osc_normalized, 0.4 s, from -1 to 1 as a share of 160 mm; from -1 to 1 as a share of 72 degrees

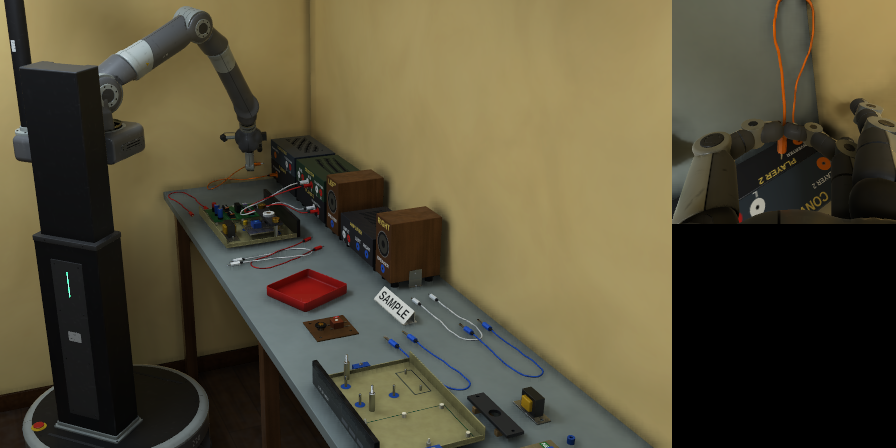R 736 -144 909, 38 16 -91, 83 38 41, 0, tips 0 -12 158, 30 95 176, 0 9 160, -30 95 176. Base. Camera -2004 -1590 1860, 87 35 -36, 37 -93 0

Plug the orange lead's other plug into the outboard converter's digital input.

[0.290, -0.044, 0.069, 0.124, -0.229, 0.178, 1.00, 0.000, 0.000, 0.000, 0.000, 0.000, 0.000, 0.000, 0.000, 0.000, 0.000, 0.000, 0.000, 0.000, 0.000, 0.000]
